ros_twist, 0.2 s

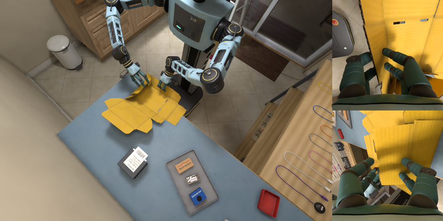R 455 -45 111, -2 70 -71, 1 -71 -71, 56, tips 18 -36 131, 19 36 131, -19 35 130, -19 -36 131. L 370 48 32, 41 0 -91, 91 0 41, 0, tips 19 -4 126, 19 -17 128, -19 -14 128, -19 -2 126. Base. Camera 779 397 963, -31 -23 -93, -66 75 3

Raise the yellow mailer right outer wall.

right_twist: {linear: {x: -0.001, y: -0.070, z: 0.086}, angular: {x: -0.01, y: -0.02, z: -0.01}}
right_gripper: {position: 0.056}
right_thumb: {thumb_x: 0.000, thumb_y: 0.000, thumb_z: 0.000}
right_index: {index_x: 0.000, index_y: 0.000, index_z: 0.000}
right_middle: {middle_x: 0.000, middle_y: 0.001, middle_z: 0.005}
right_ring: {ring_x: 0.000, ring_y: 0.000, ring_z: 0.000}
left_twist: {linear: {x: 0.000, y: 0.002, z: 0.000}, angular: {x: 0.00, y: 0.00, z: 0.00}}
left_gripper: {position: 0.000}
left_thumb: {thumb_x: 0.000, thumb_y: 0.000, thumb_z: 0.000}
left_index: {index_x: 0.000, index_y: 0.000, index_z: 0.000}
left_middle: {middle_x: 0.000, middle_y: 0.000, middle_z: 0.000}
left_ring: {ring_x: 0.000, ring_y: 0.000, ring_z: 0.000}
cmd_vel: {linear: {x: 0.000, y: 0.000}, angular: {z: 0.00}}
